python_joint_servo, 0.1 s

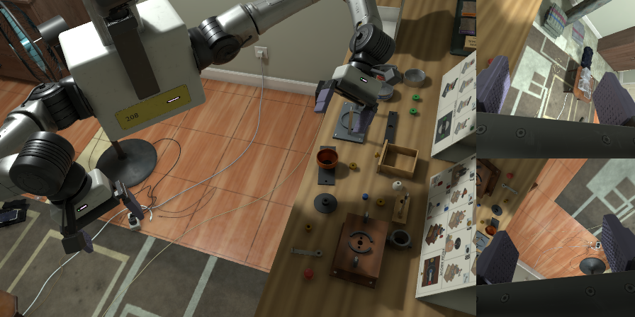R joints 110 40 -78 97 -75 97 60, 521 -168 587, 18 19 -96, 4 -98 -18, 94. L joints -11 103 17 115 -33 40 -10, 472 343 524, 48 -74 -47, -47 -67 58, 94. Torso joints 431. Camera 981 -41 1202, -60 17 -78, 42 90 -14
right.servo_j([1.924, 0.696, -1.363, 1.689, -1.303, 1.701, 1.048])
right.gripper.move(0.094)
left.servo_j([-0.185, 1.800, 0.297, 2.002, -0.572, 0.691, -0.167])
left.gripper.move(0.094)
torso.move(0.431)

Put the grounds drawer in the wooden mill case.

left.servo_j([-0.141, 1.676, 0.200, 2.026, -0.438, 0.432, -0.429])
